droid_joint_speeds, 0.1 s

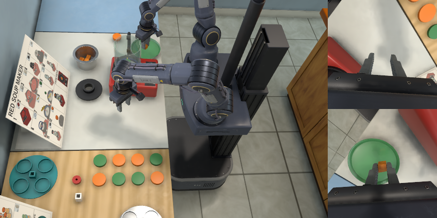R joints -17 15 -24 124 -21 42 53, 351 -254 929, 0 0 -100, 68 73 0, 20. L joints -4 24 9 97 -25 66 -21, 460 179 1013, 0 0 -100, 71 71 0, 38. Torso joints 520. Base. Camera 442 945 2168, -11 -54 -83, -99 6 9

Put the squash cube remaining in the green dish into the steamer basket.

[0.23, 0.31, 0.14, -0.83, 0.26, 0.48, -0.61, 1.00, 0.00, 0.00, 0.00, 0.00, 0.00, 0.00, 0.00, 0.65, 0.000, 0.000, 0.000, 0.00]
